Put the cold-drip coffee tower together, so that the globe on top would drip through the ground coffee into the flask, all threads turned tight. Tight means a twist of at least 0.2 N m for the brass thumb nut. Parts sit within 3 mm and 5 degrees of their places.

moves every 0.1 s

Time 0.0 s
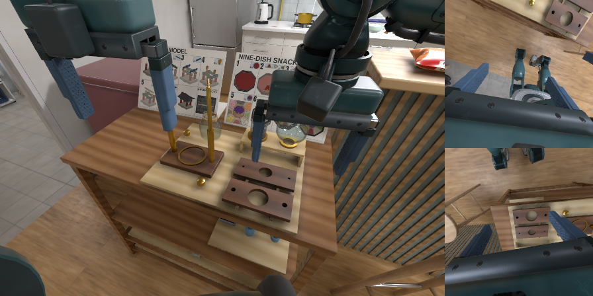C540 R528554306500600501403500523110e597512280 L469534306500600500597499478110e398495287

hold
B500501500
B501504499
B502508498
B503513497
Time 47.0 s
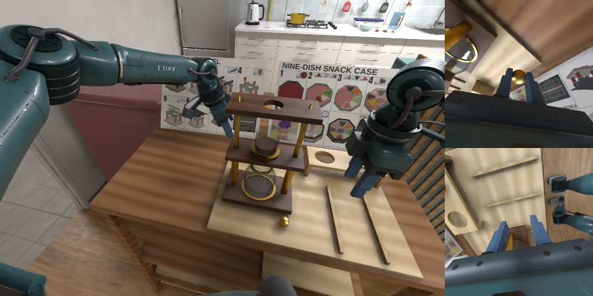C540 R569584319500600501477501403043e618520263 L505594381533594510470501595025e435522322

L481448489
L482449485499500501500
L485449481
L489450478
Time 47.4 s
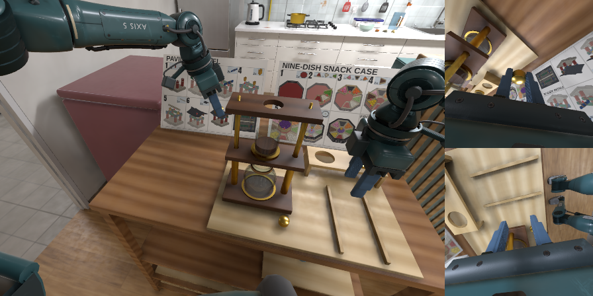C540 R569584319500600501477501403043e618520263 L497569374533594509470501596025e426510316

L496451474
L503453470e492474482
L511456468
L518461467
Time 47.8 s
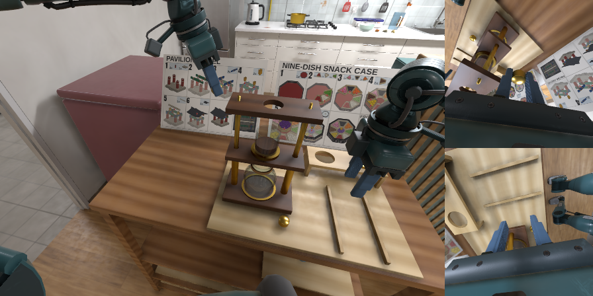C540 R569584319500600501477501403043e618520263 L497548362533594509471501596025e422499308

L523472469
L524483472
L520494480
L514501488
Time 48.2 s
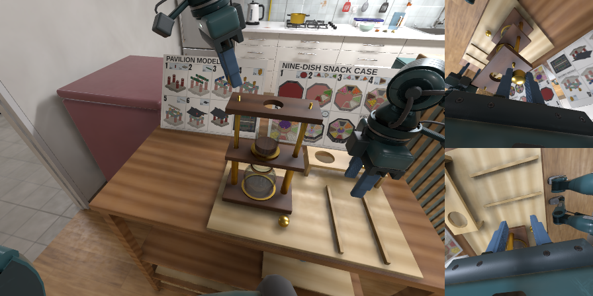C540 R569584319500600501477501403043e618520263 L507540350533594509471501596025e425493305

L507503494
hold
L500500500
hold
L500501501
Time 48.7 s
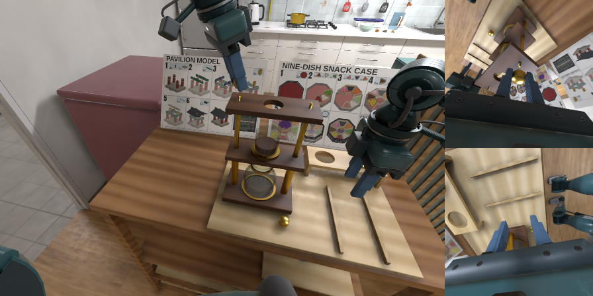C540 R569584319500600501477501403043e618520263 L509540349533594509471501596025e426493305

L500505500
L500510500
L500511500501500499500
L500510500e498500499
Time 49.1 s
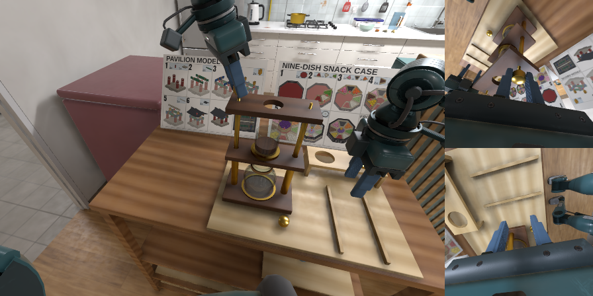C540 R569584319500600501477501403043e618520263 L509544349533594510471501596025e425494306

L500508499
L500507500
hold
hold
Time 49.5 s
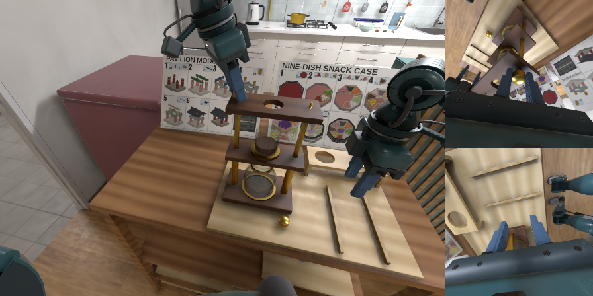C540 R569584319500600501477501403043e618520263 L509546349534594510471501596025e425494306

L500502500500500500517
hold
hold
hold
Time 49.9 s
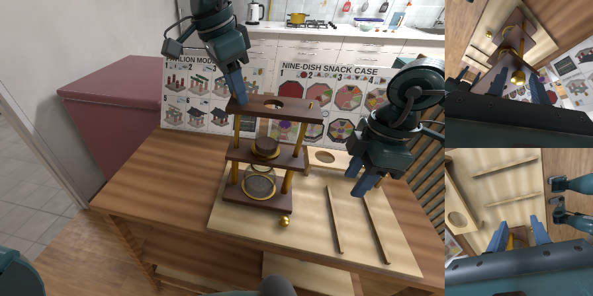C540 R569584319500600501477501403043e618520263 L509547349534594510471501596042e425494306

L500499500499500501500
L500499500498500506500
L500500500496496512500
L499501501491477513500
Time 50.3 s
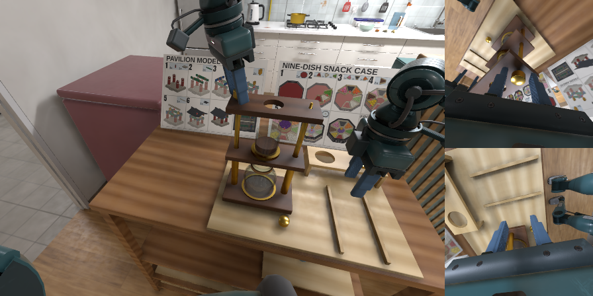C540 R569584319500600501477501403043e618520263 L509547348522597506465502594042e430493306

L499500501488456512500
L499500500489446513500
L499500500492444513500e533496499
L500500500495443508500e518501502
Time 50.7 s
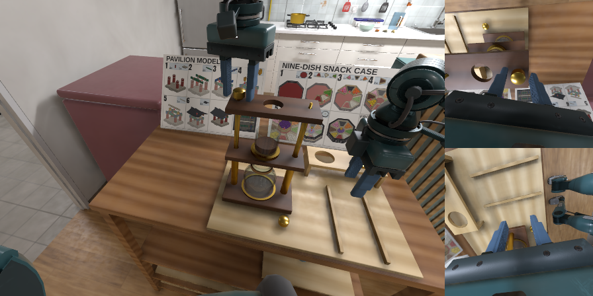C540 R569584319500600501477501403043e618520263 L508547348502600500408501540042e445489305

L499501500498443502500e504503503
L499500500500444500500
L500500500500444500500e500500500
L501499500500443500500e499501501
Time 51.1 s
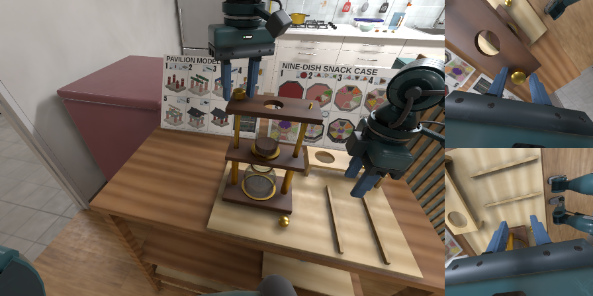C540 R569584319500600501477501403043e618520263 L508547348501600499409500458042e446490305

L500500501500443500500e499501501
L500500501500444500500e499501501
L500500500500444500500
L500500500500443500500e500499498
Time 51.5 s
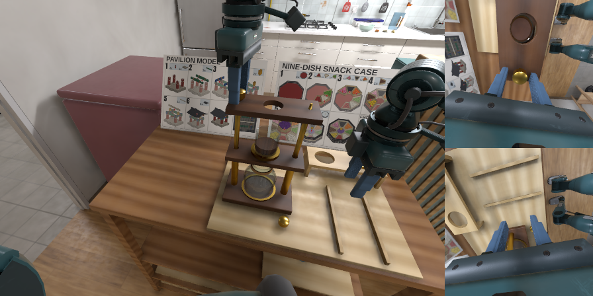C540 R569584319500600501477501403043e618520263 L508547349501600499461500408042e447490305

L500500499500443500500
L499501500500444499500
L499500500500448500500e511486486
L500499500500467500500
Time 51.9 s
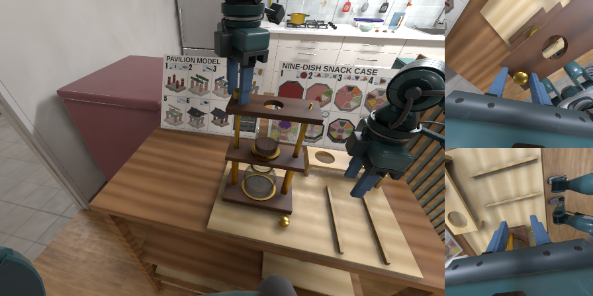C540 R569584319500600501477501403043e618520263 L508547348500600500547499411042e449486302

L501499500500487500500e506495493
hold
hold
L501499500
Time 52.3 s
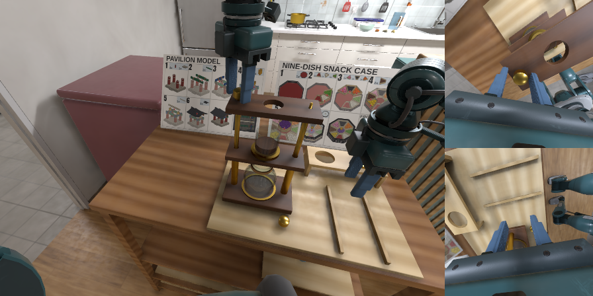C540 R569584319500600501477501403043e618520263 L508547348501600499551499414042e451485300

L502499499500501499460
L502500499500500499460
L501500500500500500461
L500500500
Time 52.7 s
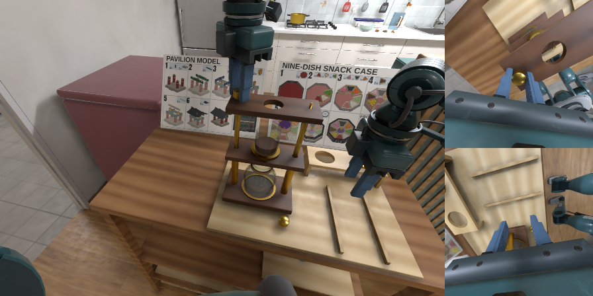C540 R569584319500600501477501403043e618520263 L509547348501600499551499414025e451485300

hold
hold
L500500501500504500500
L500500501500525500500
L500500500500547500500
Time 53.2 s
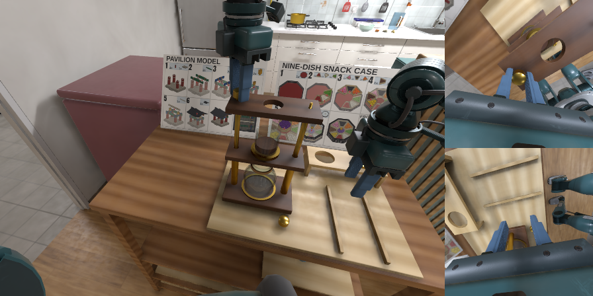C540 R569584319500600501477501403043e618520263 L509547348501600499545499411025e450486301

L500500500500558500500
L501500500500560500500
L501500501501560500500e494509509
L501500501501560500500
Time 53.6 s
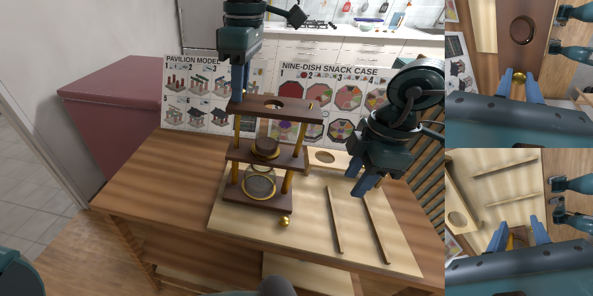C540 R569584319500600501477501403043e619520263 L509547348501600499452499412025e446490306

L501500501501561500500
L501500501500561499500
L502500500500560499500
L502500500501560499500e496509507
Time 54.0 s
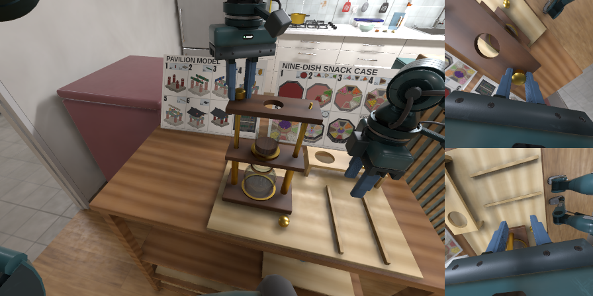C540 R569584319500600501477501403043e618520263 L509547348501600499404500472025e444496310

L502500500501560499500
L503500500500560499500
L503500500500561499500
L503500499500561499500
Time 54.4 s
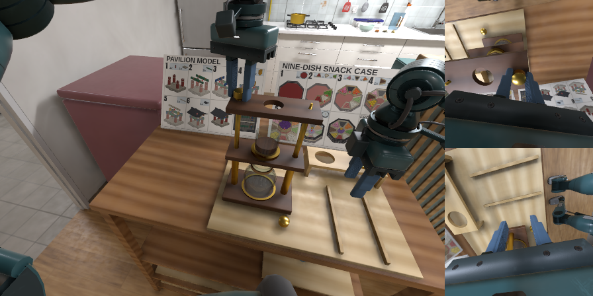C540 R569584319500600501477501403043e619520263 L508547348500600499425501566025e443500313

L503500499500560499500e498508504
L503500499500560499500
L503500499500561499500
L503500498500561499500
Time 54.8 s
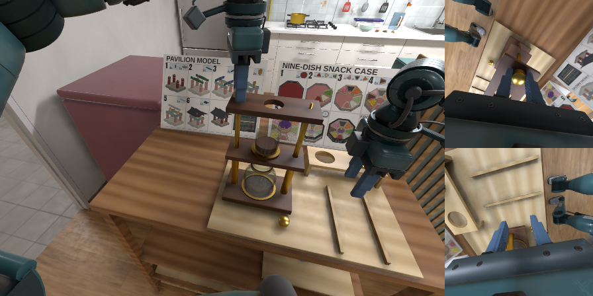C540 R569584319500600501477501403043e619520263 L508547349501600499504501600025e442504316

L503500498500560499500
L504500498501560500500e501506503
L504500498501561500500e501505503
L504500498500561499500e502507504
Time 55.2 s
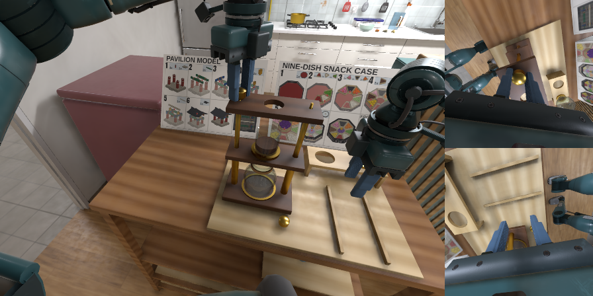C540 R569584319500600501477501403043e619520263 L508547349500600499580500559025e442508317

L503500498500561499500e500508504
L503500498500561499500
L503499498500561499500
L503499498500556500500
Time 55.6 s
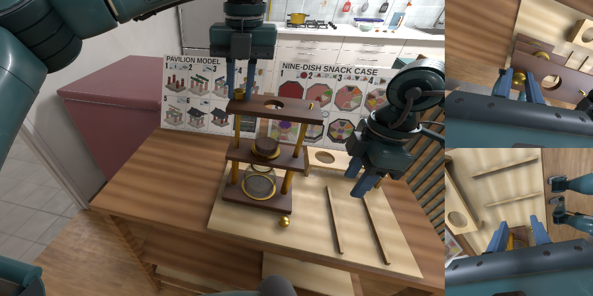C540 R569584319500600501477501403043e619520263 L508547349501600499597499474025e442512319

L503499498500536499500
L503499498500514499512
hold
hold
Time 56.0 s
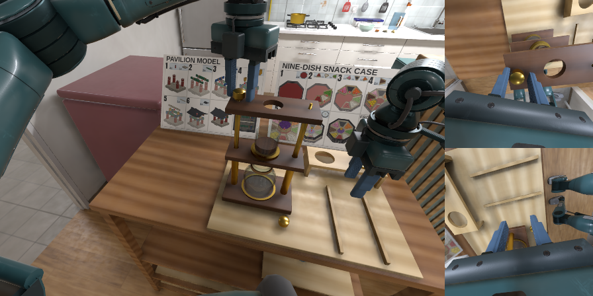C540 R569584319500600501477501403043e618520263 L509547348501600499583498445037e442513320

hold
L500501500500496500500
L500501500500475500500
L500500499500453500500e498492496
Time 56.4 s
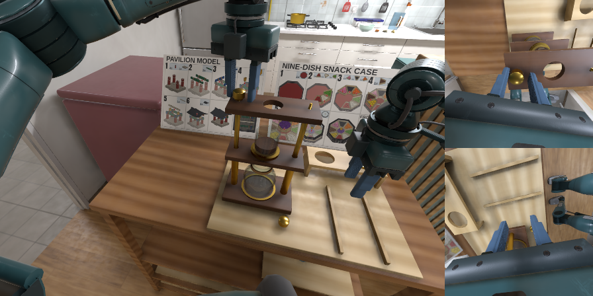C540 R569584319500600501477501403043e618520263 L509547348501600499591499458037e442513320

L500500500500443500500
L500500500500441500500
L500500500499441499500
L500500500499441499500e499491496
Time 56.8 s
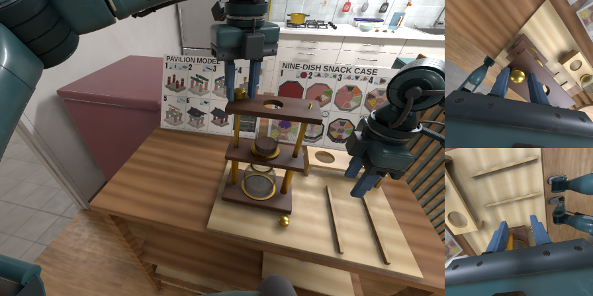C540 R569584319500600501477501403043e618520263 L509547348501600499591499541037e442509318

L499500500499441500500
L500500500500441500500
L500500500500441500500
L500500500500441500500
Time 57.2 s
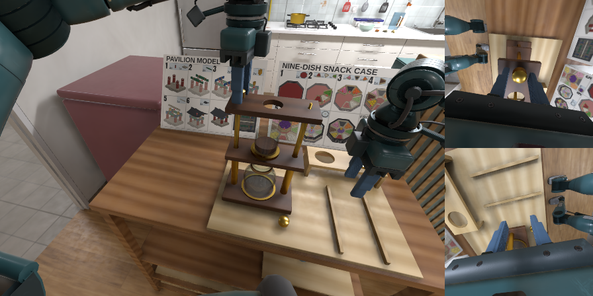C540 R569584319500600501477501403043e618520263 L509547348501600499526501597037e442506316

L500500500500441500500e500489494
L500500500500441499500
L500500500500441499500
L499500500499441500500
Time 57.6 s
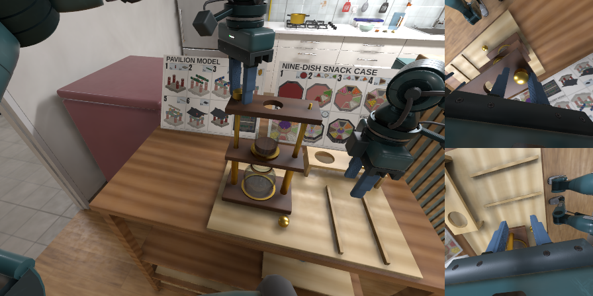C540 R569584319500600501477501403043e618520263 L509547348501600500442501582037e442502314

L499500500499441500500e503489493
L499500501500441500500
L500500500500441500500
L500500500500441500500
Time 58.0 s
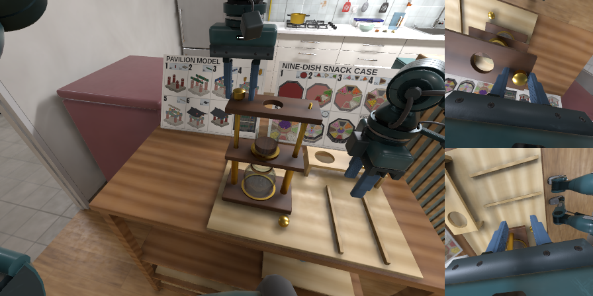C540 R569584319500600501477501403043e618520263 L509547348501600499400501508037e443497311

L500500500500441500500e505488491
L499500500499441500500
L500499500499441500500
L500500500500441500500
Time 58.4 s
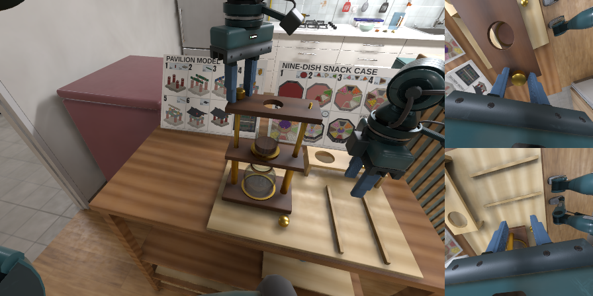C540 R569584319500600501477501403043e618520263 L509547348501600499431500428037e445492308

L500500500500441500500e507487489
L499500500500442500500
L499500501500442500500
L499500500499445500500
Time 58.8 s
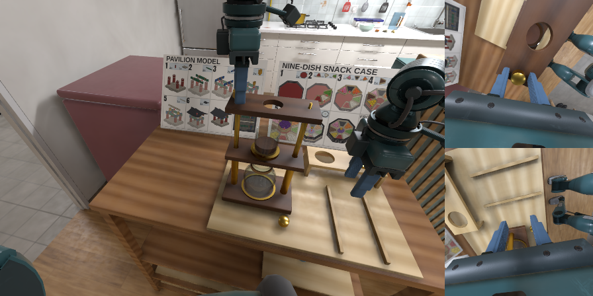C540 R569584319500600501477501403043e618520263 L509547348501600500500500400037e448487303

L500500500499465500500
L500500500500487500500
hold
hold
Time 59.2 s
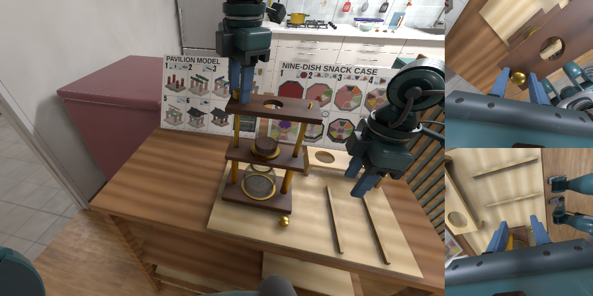C540 R569584319500600501477501403043e618520263 L509547348501600499541499409037e450486302

L500500501
L501499501500501500464
hold
L500500500
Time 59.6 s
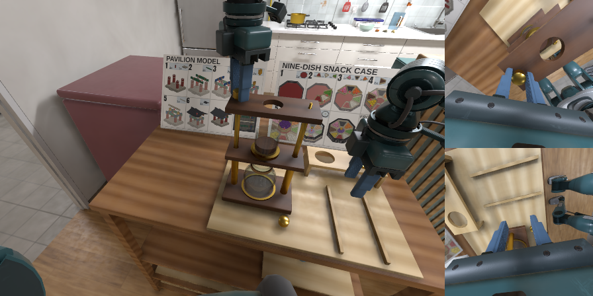C540 R569584319500600501477501403043e618520263 L509547348501600499540499408026e450486302

hold
L500501500500504500500
L500501500500524500500
L500501500500547500500
